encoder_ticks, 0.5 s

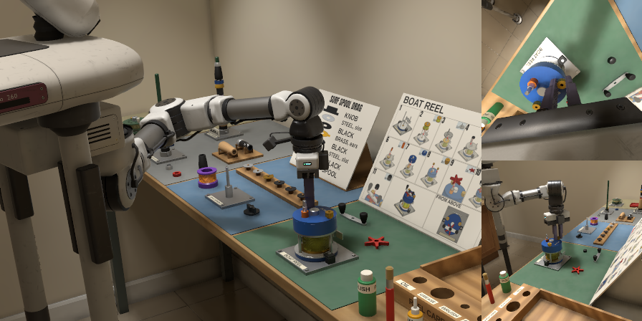R joints -38 94 79 113 82 99 150, 662 -140 118, -1 0 -100, 72 70 0, 16. Torso joints 594. Camera -443 -1269 744, 60 74 -31, 76 -65 -8
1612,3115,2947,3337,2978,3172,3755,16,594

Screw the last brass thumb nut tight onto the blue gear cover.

1612,3111,2946,3337,2981,3175,3813,26,594
